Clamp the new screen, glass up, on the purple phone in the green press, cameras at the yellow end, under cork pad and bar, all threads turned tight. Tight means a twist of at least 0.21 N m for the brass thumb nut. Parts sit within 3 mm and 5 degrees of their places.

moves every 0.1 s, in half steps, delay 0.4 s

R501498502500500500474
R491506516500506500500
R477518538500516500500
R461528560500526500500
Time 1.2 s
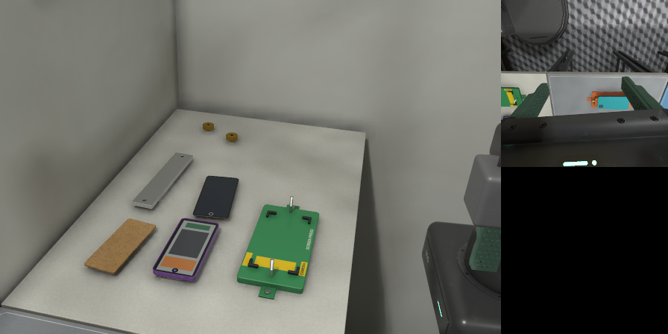C530 R545570319500600500486500401110e596487392

R453536573500532500500
R447540580500536500500
R445542580500536500500
R447542580500536500500
R448540581501536502500
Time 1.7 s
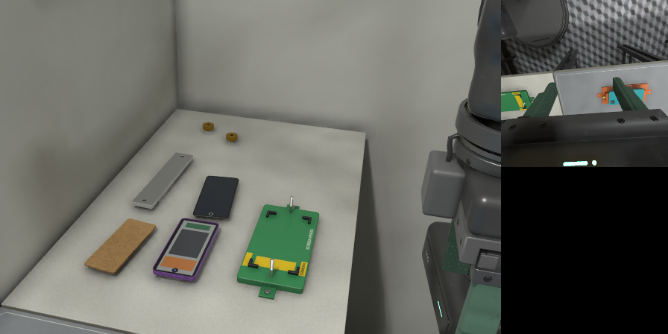C530 R539575328500600500472500404084e595487395

R448540581501536502500
R448540581501536502500
R447540580501536502500
R447542580500536500500
R447542580500536500500
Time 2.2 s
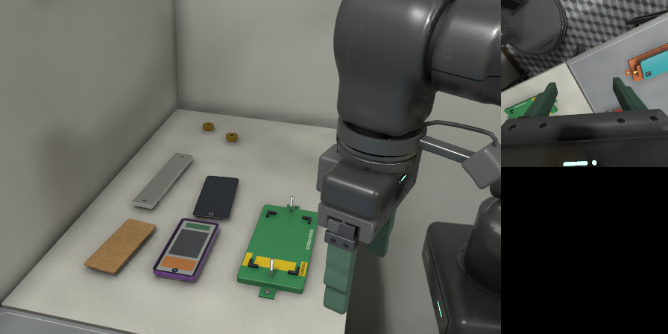C530 R524586350500600500442500419084e592486398

R448540581503538501500
R448540581503536501500
R447542580501536502500
R447542580500536500500
R449540579500536500500
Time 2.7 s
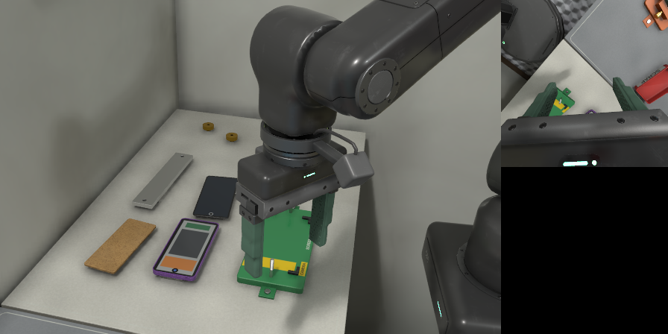C530 R509598371500600499418500443084e583488398

R447540580501536502500
R447540580501536502500
R449540579501536502500
R448540577503536501500
R448540577502536499500
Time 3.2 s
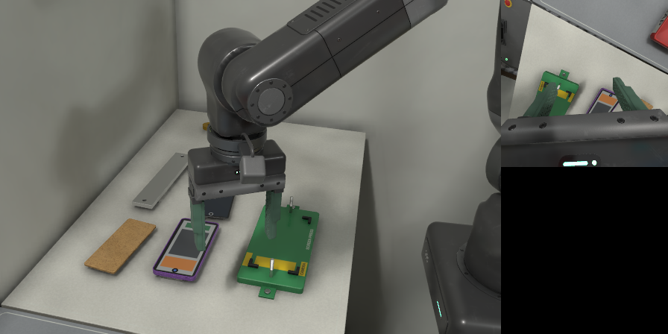C530 R495609393501600499403500475084e568492400

R448540577500536500500
R458534567501530502500
R471524550501522502500
R483512529501514502500
R493504511
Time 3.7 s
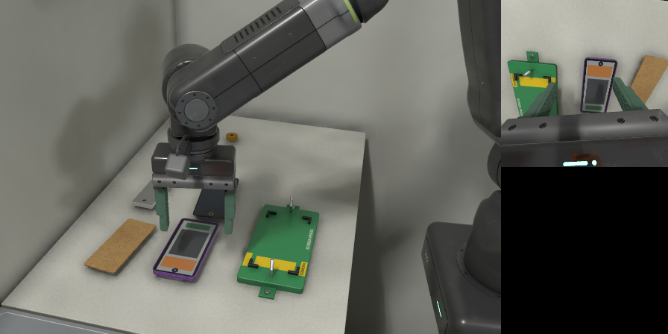C530 R480621414501600500400501509084e551500406

hold
hold
hold
hold
hold
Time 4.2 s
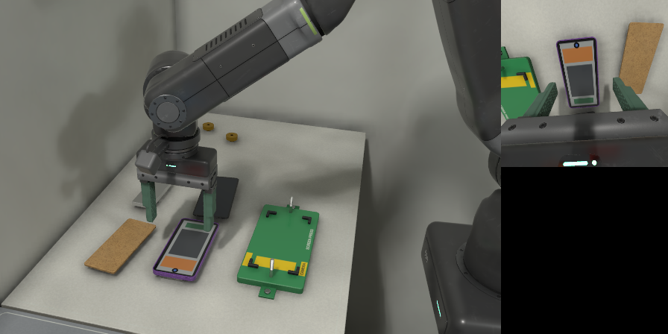C530 R474626423500600500403500524084e542505411

hold
R504498501
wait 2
R503502501
R506520504
R511540509
R511548509500498500500
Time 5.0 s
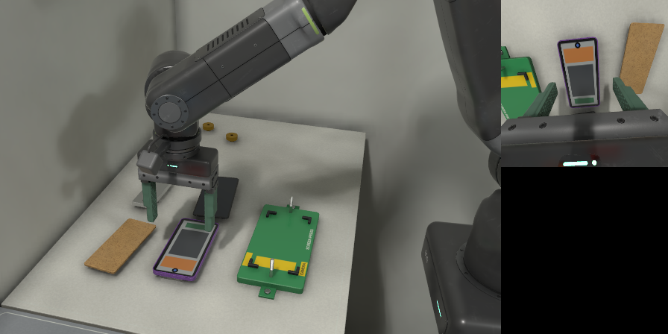C530 R474625423500600500403500523084e542505410

R511546509
R508538506
R505528502
R502516499
hold
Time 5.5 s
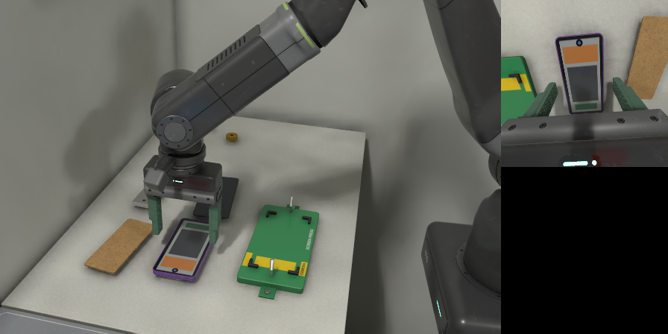C530 R476634425500600500403500522084e539508411

hold
hold
R503498501500500500472
hold
hold
hold
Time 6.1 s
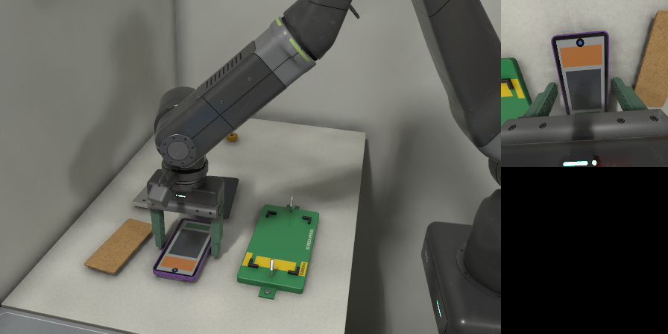C530 R476639425500600500403500522084e535510411

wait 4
R502470499
R509442501
R535432505
R566442509
R589464512
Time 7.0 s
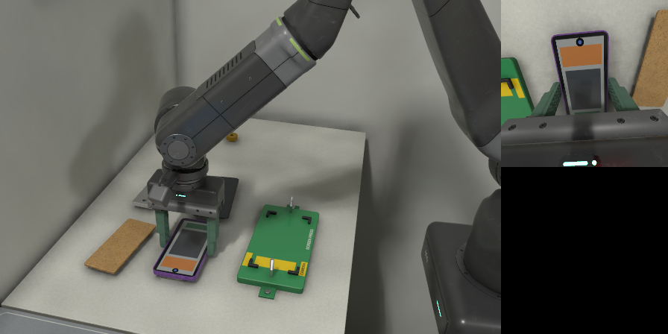C530 R476639425500600500403500522070e535510411

R600486514
R605498515
R602502514
R591514511
R575530510500502500500
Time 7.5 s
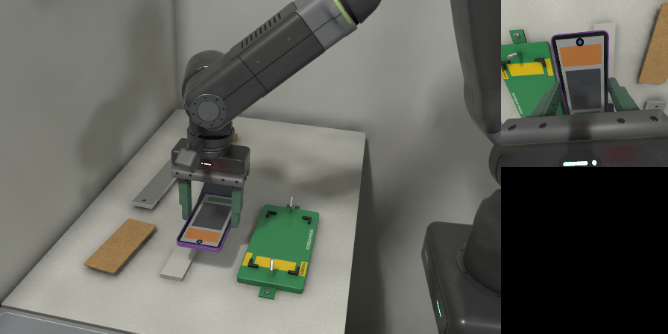C530 R489626427499600500403499522070e551499412

R544540506
R518538502
R503524501
R500508500
R502500499
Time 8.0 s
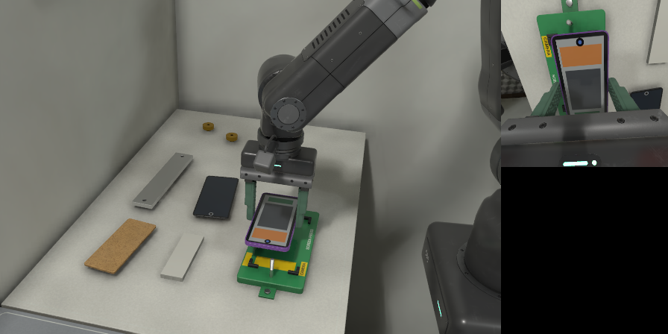C530 R514629430499600500403499523070e562493414

hold
hold
hold
R500504500
R500512500
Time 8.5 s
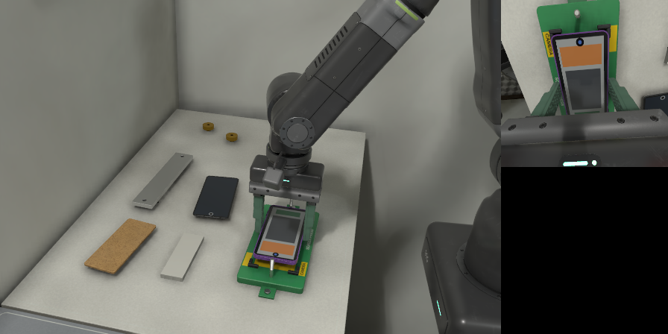C530 R515635431500600500403500523070e558496414

R500514500
R502512499
R502506499
R502504499
hold
hold
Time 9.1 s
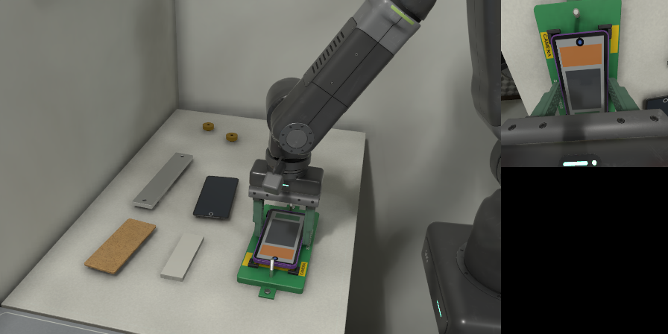C530 R515637431500600500403500523070e555497414

R502500499502500499511
hold
hold
hold
hold
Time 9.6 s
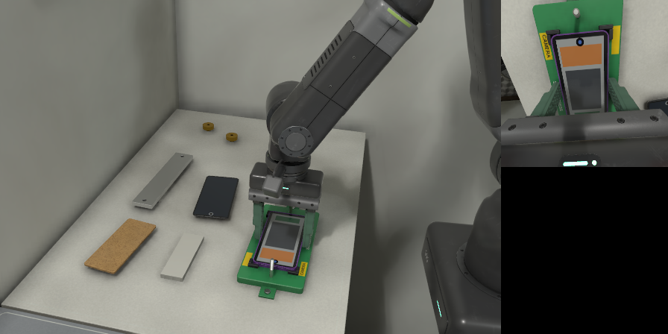C530 R515638430500600499403500523070e554497414

hold
hold
hold
R501472502
R498444505
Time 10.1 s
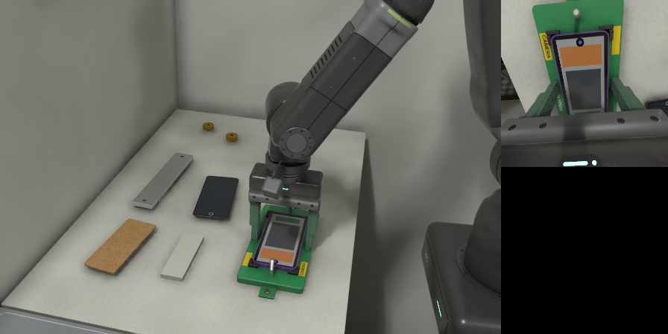C530 R515638430500600500403500523081e554497414

R486432520500498500500
R468438536500496500500
R451462555500496500500
R441488569500494500500
R435500575500492500500
R435500575500494500500
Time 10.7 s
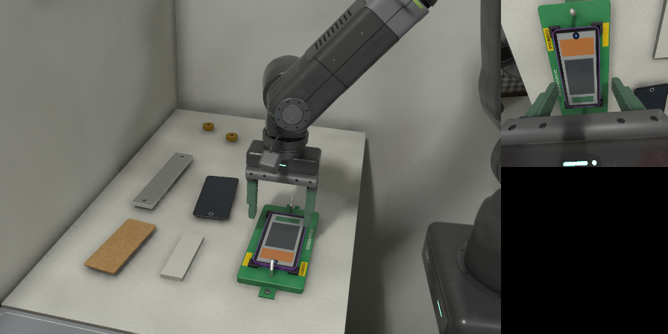C530 R513627433500600500402500522081e562493415

R436500573500494500500
R439500570501494502500
R453498554503494501500
R469498538
R485498518500498500500
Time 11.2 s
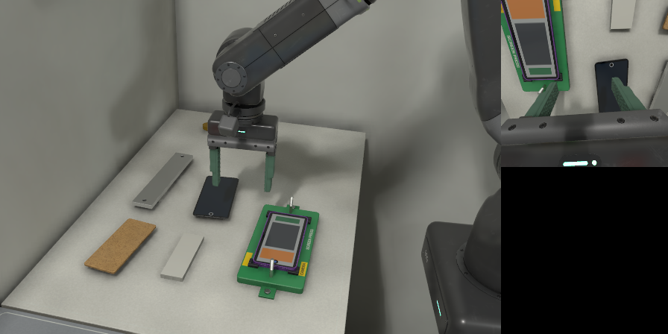C530 R496624452500600499401500517081e555498423

R496498506
hold
hold
hold
R501524504
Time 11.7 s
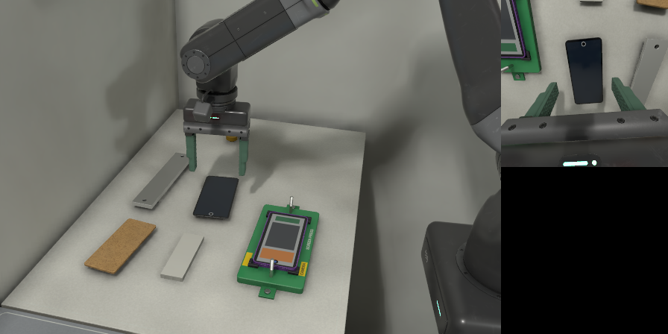C530 R487624463500600500401501513081e547503430

R501548508
R499558511
R499554511
R502544506
R503532501
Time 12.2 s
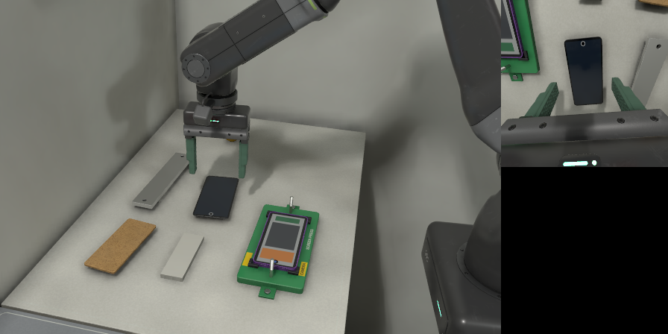C530 R487628464500600500401500513081e545504430

R502516499
hold
hold
hold
R502498499501500502481
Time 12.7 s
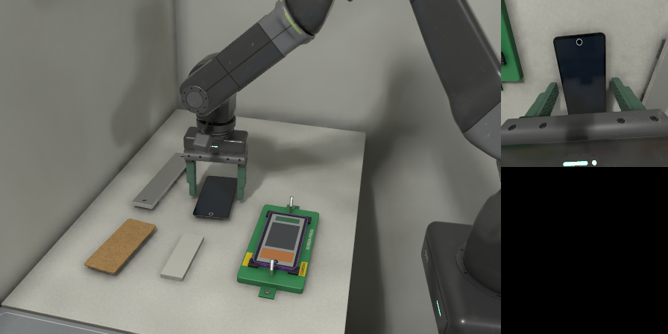C530 R486640466500600500401500513081e538511434

hold
hold
hold
hold
hold
hold
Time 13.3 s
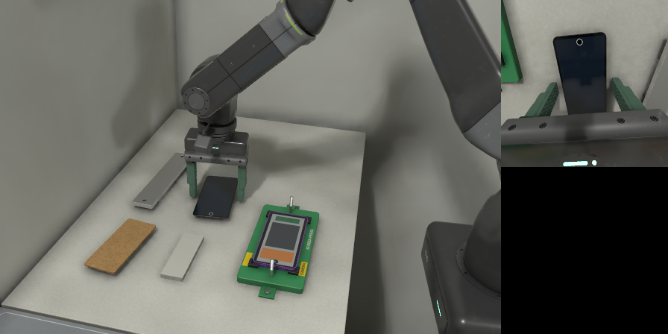C530 R486640466499600500401500513081e538511434

R502498499500500500494
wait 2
R503468497
R508438491
R527432467500502500500
R548446443500504500500
R563468424500506500500
R571488416499508498500
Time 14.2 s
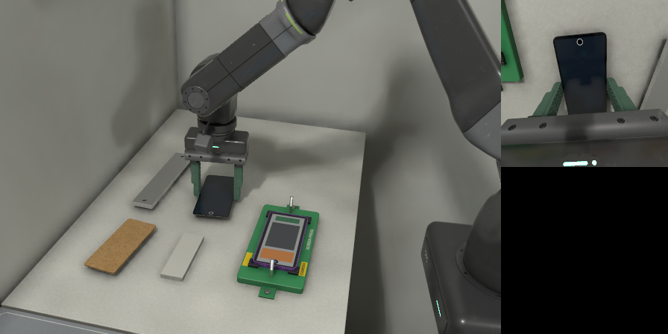C530 R486638466500600500401500513066e539510433

R572498414499508498500
R570500415500508500500
R568508420500506500500
R562518428500506500500
R539530453
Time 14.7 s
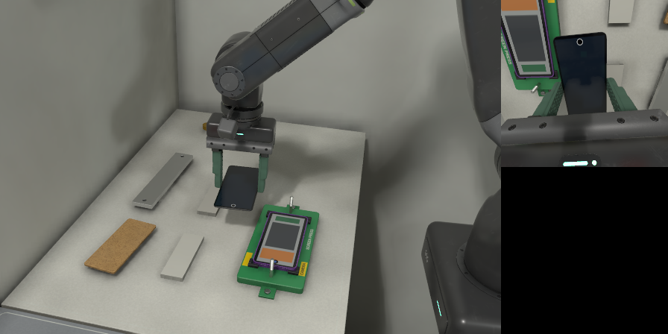C530 R499626450500600500402500517066e554498423

R518538479497502499500
R505528496
R501510502
R500500500
hold
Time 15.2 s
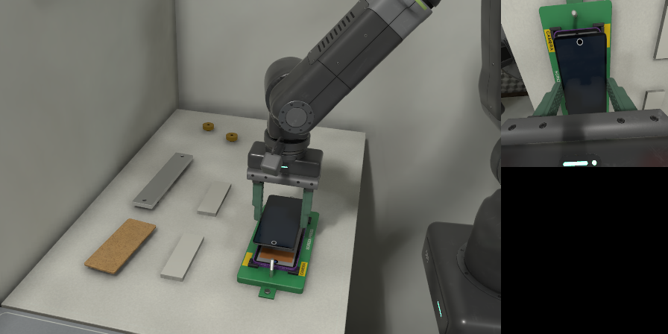C530 R515630431499600501403499523066e562494414

hold
hold
R503504501500500500509
R503508501
R502512499
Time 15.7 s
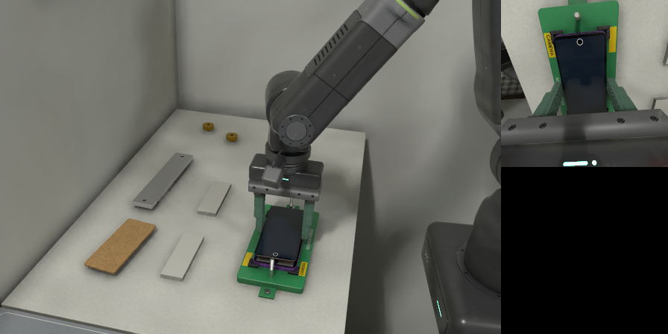C530 R515634430500600500403500523066e558495414

R502510499
R502506499
hold
hold
hold
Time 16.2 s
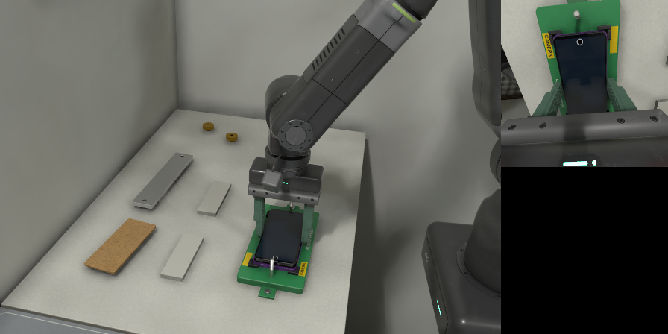C530 R515636430500600500403500523066e557496414

hold
hold
R501498502501500502510
hold
R502500499500500500511
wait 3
